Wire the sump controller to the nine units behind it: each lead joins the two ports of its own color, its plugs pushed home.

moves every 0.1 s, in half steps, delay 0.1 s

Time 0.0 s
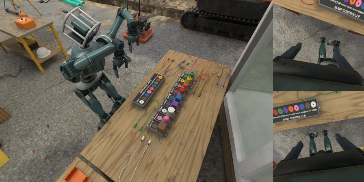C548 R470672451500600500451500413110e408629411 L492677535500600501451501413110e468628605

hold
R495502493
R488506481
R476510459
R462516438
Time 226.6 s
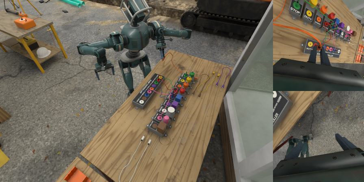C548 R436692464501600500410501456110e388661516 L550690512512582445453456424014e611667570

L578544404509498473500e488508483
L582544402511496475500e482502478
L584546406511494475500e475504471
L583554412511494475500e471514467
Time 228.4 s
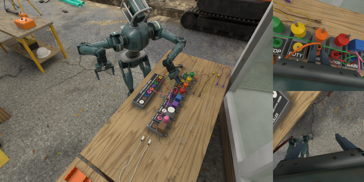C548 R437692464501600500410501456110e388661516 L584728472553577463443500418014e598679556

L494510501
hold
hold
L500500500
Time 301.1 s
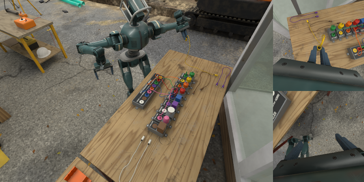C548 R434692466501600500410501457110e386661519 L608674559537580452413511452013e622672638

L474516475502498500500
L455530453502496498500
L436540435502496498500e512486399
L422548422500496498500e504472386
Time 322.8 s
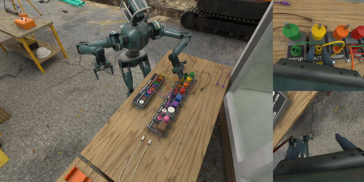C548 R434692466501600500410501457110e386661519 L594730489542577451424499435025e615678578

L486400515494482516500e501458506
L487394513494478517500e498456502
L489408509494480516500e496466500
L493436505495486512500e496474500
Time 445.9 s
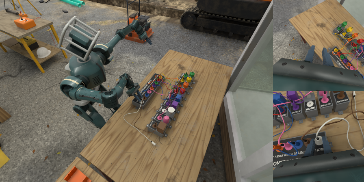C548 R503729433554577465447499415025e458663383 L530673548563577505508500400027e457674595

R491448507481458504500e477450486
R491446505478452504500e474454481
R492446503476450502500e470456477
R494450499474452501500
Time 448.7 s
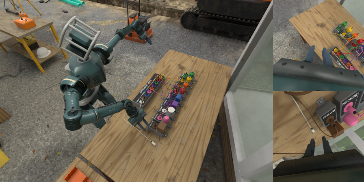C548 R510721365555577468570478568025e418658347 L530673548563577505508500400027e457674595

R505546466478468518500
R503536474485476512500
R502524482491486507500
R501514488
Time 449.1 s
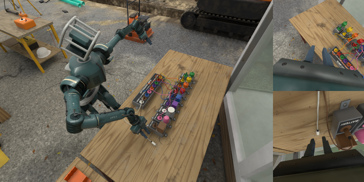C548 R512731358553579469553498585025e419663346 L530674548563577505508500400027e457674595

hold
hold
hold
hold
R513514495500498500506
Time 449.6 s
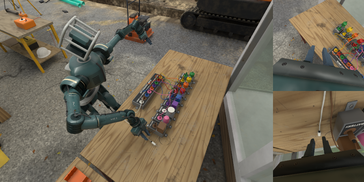C548 R512733356553579468551500586025e419663346 L530673548563577505508500400027e457674595

R527530489500496500500e520524504
R540546482e526540505
R542554480500498498500e531538509
R530546485
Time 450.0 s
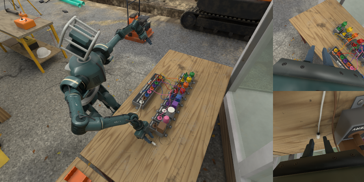C548 R518740354553579470550500587031e423668347 L530673548563577505508500400027e457674595

R515530491500498500500
R506512497
R502504498
hold
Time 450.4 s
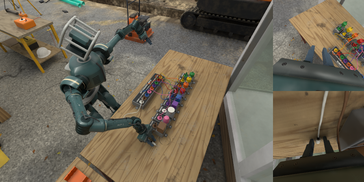C548 R522746352554579470549500587031e427672348 L530673548563577505508500400027e457674595

hold
R500500500500500500469
hold
hold
hold
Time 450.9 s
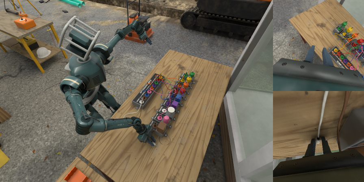C548 R522746352554579470549500587018e427672348 L530673548563577505508500400027e457674595

hold
hold
hold
hold
R500486500502502498500
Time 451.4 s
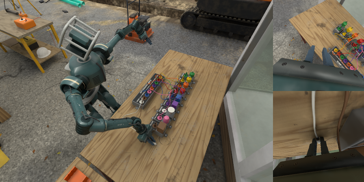C548 R522746352554579470549500587014e427672348 L530673548563577505508500400027e457674595

R498466500504506498500
R496440504512514497500
R491420507521522494500
R487404509529528491500
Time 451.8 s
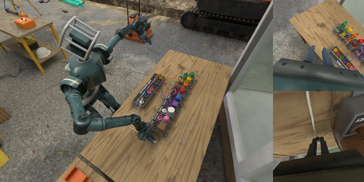C548 R521737352553580472555493583014e425669347 L530674548563577505508500400027e457674595

R481394512535534490500e465464490
R476392516537538490500
R472396517537540490500
R464414516537540490500
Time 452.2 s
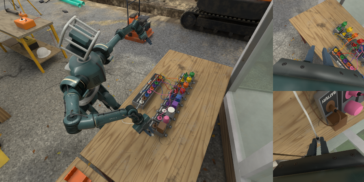C548 R517717355553582478571472565014e417662345 L530673548563577505508500400027e457674595

R452438517537538488500
R436472520537538488500
R425500524539538490500
R438514538539538490500e443514488
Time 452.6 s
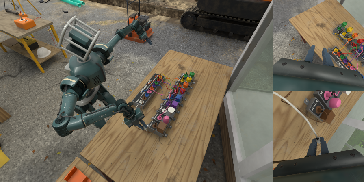C548 R504703360555582486582449526014e406662342 L530674548563577505508500400027e457674595

R462518552539538488500
R497512572537540488500
R527506585537540490500
R546500595539538490500
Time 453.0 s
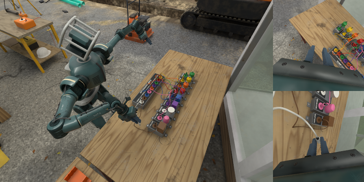C548 R499706372560580493579440486014e399664340 L530673548563577505508500400027e457674595

R554496598539538488500
R556494598539538488500e582482528
R556496598539540488500e583482535
R556496596539540488500
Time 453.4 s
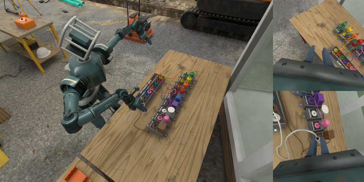C548 R510705393565576498565444448014e416661345 L530673548563577505508500400027e457674595

R557498590539540488500
R565502569539540488500
R576510546540538486500
R587520517540538486500
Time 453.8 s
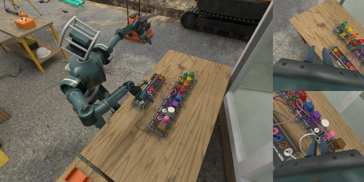C548 R524705411570571499540459418014e434661354 L530673548563577505508500400027e457674595

R591528495537540488500e545538531
R582544484537540488500e536542526
R566560483537538488500
R542570486531532489500
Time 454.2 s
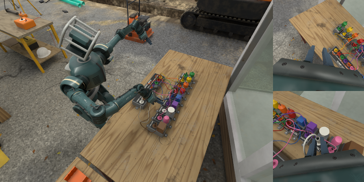C548 R542713411576565497511483402014e444669362 L530674548563577505508500400027e457674595

R521568490525526491500
R509552493517516494500
R505532494508508497500
R500514498
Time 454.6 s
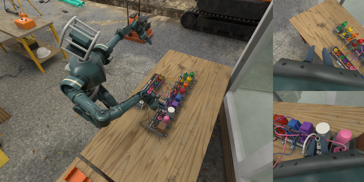C548 R547726409579561495494499400014e447682364 L530673548563577505508500400027e457674595

R500504500
hold
hold
R498504502
R498508504
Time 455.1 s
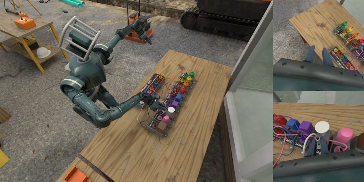C548 R547727409579561495494500400014e447683364 L530673548563577505508500400027e457674595

R498510504
R500508504
R500504504
hold
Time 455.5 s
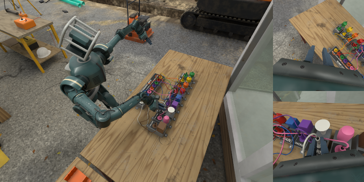C548 R547728410579561495494500400014e447684364 L530673548563577505508500400027e457674595

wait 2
R500500500
R500506500
R500510500
R500514500
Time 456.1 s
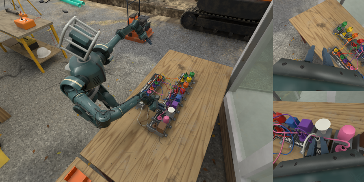C548 R546729410579561495494500400014e447684364 L530673548563577505508500400027e457674595

R500516500
R500522500500502502500
R500526500
R500530500
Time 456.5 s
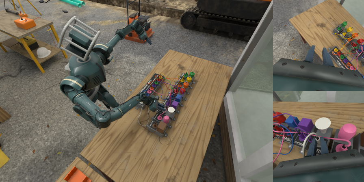C548 R546730410580560495493500400014e447686364 L530673548563577505508500400027e457674595

R500534498
R500540498
R500544498
hold
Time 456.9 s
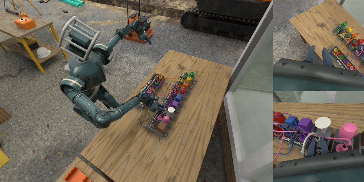C548 R546731410580559494493500400014e447687364 L529673548564577505508500400027e457674595

hold
hold
R502526498
R502516500
R502514500501500508500
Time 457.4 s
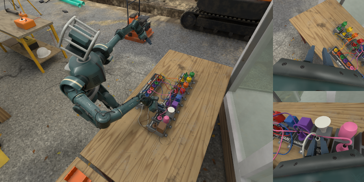C548 R546732410580559494493500400014e447687364 L529673548563577505508500400027e457674595

hold
hold
hold
R502510500
R502506500
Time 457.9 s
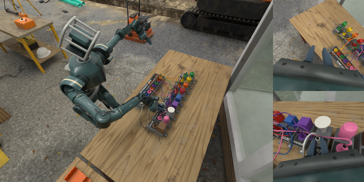C548 R546732410580560495493500400014e447687365 L530673548563577505508500400027e457674595

R502504500
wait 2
R502502500
R502500500
hold
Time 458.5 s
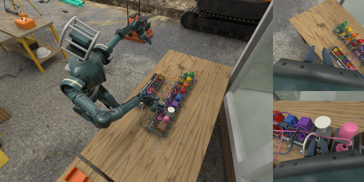C548 R546732410579561495493500400014e447687365 L530673548563577505508500400027e457674595

hold
hold
R502498500
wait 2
R502498500500500500513
hold
R500500500
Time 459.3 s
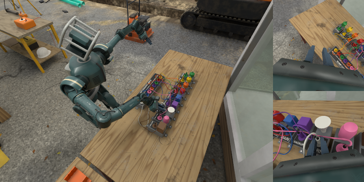C548 R547731410579562495493500400019e447686365 L530673548563577505508500400027e457674595

hold
R496498500
R492492499
R484478500
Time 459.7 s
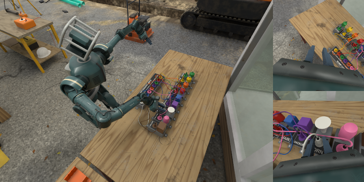C548 R546731410578562495493500400027e447686365 L530673548563577505508500400027e457674595

R474462501
R462448502e484466480
R454434501
R450422499
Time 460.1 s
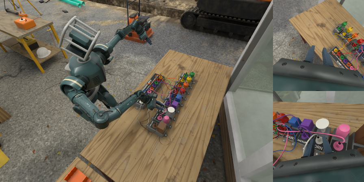C548 R542725410578562495493500400027e444682361 L530674548563577505508500400027e457674595

R448412493
R447408489e464448474
R447402485
R451402483
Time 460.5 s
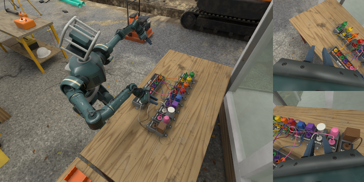C548 R529705409579562495494500400027e437672355 L530673548563577505508500400027e457674595

R455410485
R463426488
R475450491
R486472495
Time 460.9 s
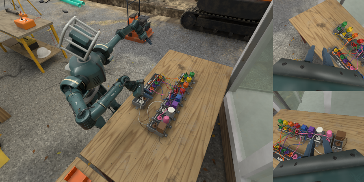C548 R519686406579562495494500400027e430664351 L530673548563577505508500400027e457674595

hold
hold
hold
hold
hold
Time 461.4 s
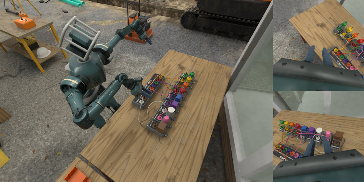C548 R518682406578562495494500400027e429662351 L530673548563577505508500400027e457674595

hold
R500502500
hold
hold
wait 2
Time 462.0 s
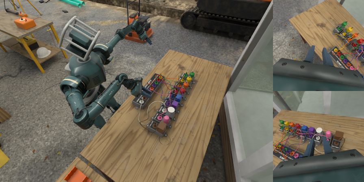C548 R518682406578562495494500400027e429663351 L530673548563577505508500400027e457674595

hold
hold
hold
hold
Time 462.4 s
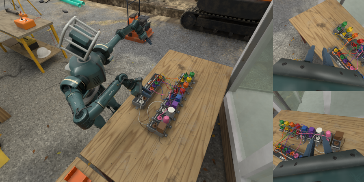C548 R518682406578562495494500400027e429663351 L530673548563577505508500400027e457674595

done
